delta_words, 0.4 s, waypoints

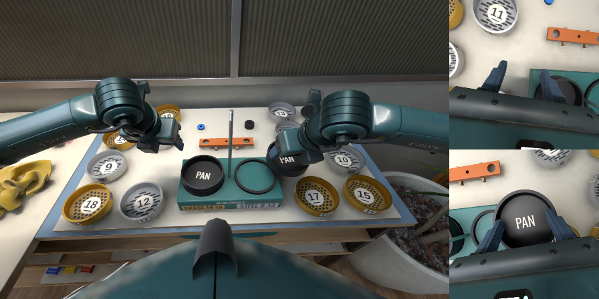R 161 359 320, -7 89 45, 99 0 15, 76. L -149 355 348, 6 90 44, 99 -2 -10, 60. Base. Head -2 47. Camera 480, 0 73 68, 100 0 0

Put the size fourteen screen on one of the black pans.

R left 61 down 8 near 50 ccw 4 open 4 L left 84 down 15 away 54 ccw 4 B500500500 E500500
